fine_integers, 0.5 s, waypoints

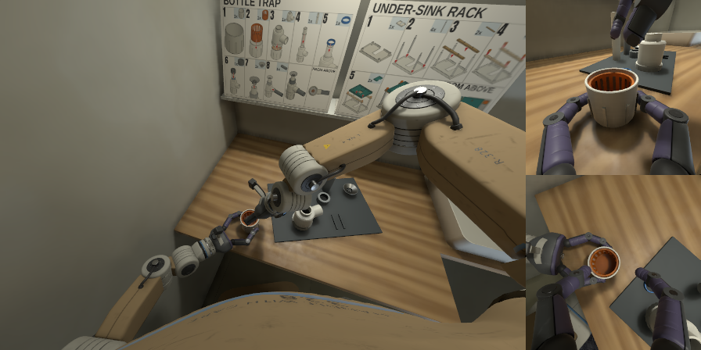R 370 -23 113, 36 29 -89, 63 -78 0, 66, tips 0 -42 146, 0 41 147. L 370 9 27, 50 -85 -17, -86 -51 0, 61, tips 0 38 146, 0 -39 146. Base. Camera 93 -8 639, 63 -8 -77, -12 -99 0
37001,-2275,11300,-27398,-9665,-6692,6626,0,-4179,14603,0,4107,14693,37034,852,2696,17454,-10011,14690,6081,0,3792,14566,0,-3949,14647,0,0,0

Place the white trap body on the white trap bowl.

36295,-17549,15310,-29500,-10112,-918,6645,0,-4165,14603,0,4159,14694,37030,746,2707,17474,-10029,14682,4583,0,1570,14061,0,-453,13743,17,-1,2
